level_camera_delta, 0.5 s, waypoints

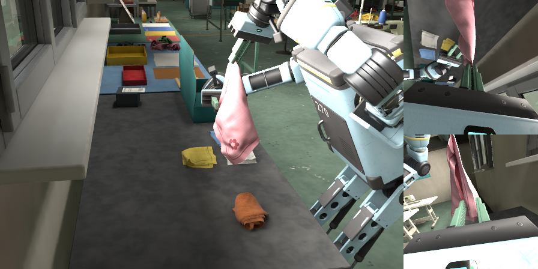R 69 403 1157, 6 -9 -99, -100 -1 -6, 24. L 93 247 1092, -41 87 28, -85 -25 -47, 2. Base. Camera 710, 1 40 92, 100 -2 0

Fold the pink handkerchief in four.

R500499500500500500494 L500500500500500500498 B500500500
